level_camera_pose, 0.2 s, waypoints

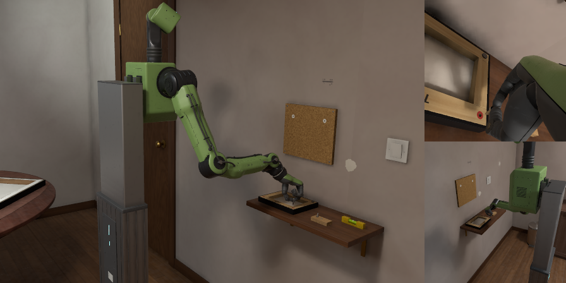R 370 585 1671, 14 98 -15, 94 -9 33, 0, tips 17 37 106, 19 53 108, 7 44 68, -10 42 61. Base. Camera 1517, 0 19 98, 100 -2 0
R592646668514598485594491533000t500500500i500500500m500500500r500500500 B500500500

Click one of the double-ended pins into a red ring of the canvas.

R593647668515598485594491534000t501502500i500498498r500500499
